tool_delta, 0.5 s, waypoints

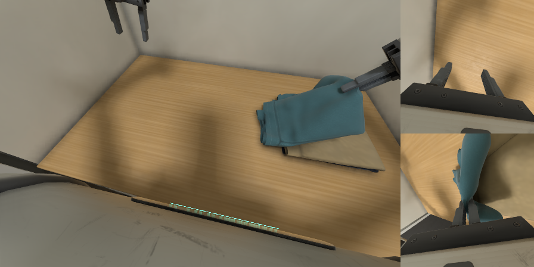R 394 234 290, -52 84 12, 82 54 -19, 8. L -201 170 465, -17 98 3, 97 17 -19, 69. Base. Head 12 57. Camera 411, 0 84 54, 100 0 0

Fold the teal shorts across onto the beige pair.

R498560485499500500498 B500500500
